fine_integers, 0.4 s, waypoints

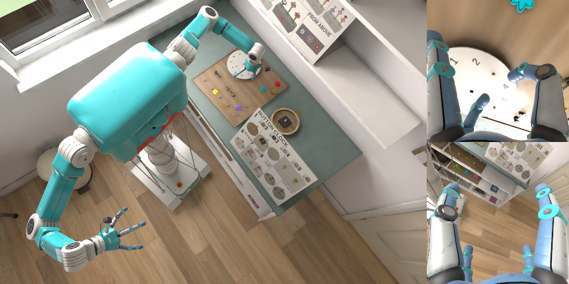R 356 -339 1234, 18 73 -66, 91 -38 -18, 126, tips 0 -73 123, 72 0 123, 0 72 123, -72 0 123. L 146 640 886, -7 4 -100, 88 -47 -8, 40, tips 0 27 111, 90 0 114, 0 -26 111, -97 0 108. Base. Camera 591 -180 2346, -21 24 -95, 74 67 1
35564,-33880,123358,-20800,-12618,-7759,12610,0,-7261,12319,7238,0,12328,0,7241,12326,-7243,0,12326,14573,63989,88645,-26314,-15772,616,3979,0,2670,11108,9008,0,11379,0,-2648,11100,-9673,0,10803,0,0,0

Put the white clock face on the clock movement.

35540,-33894,123356,-20797,-12625,-7771,12610,0,-7253,12323,7235,0,12329,0,7235,12329,-7235,0,12329,14603,64204,84266,-26420,-15724,659,3997,0,2663,11108,9475,0,10961,0,-2677,11113,-9626,0,10756,5,2,0
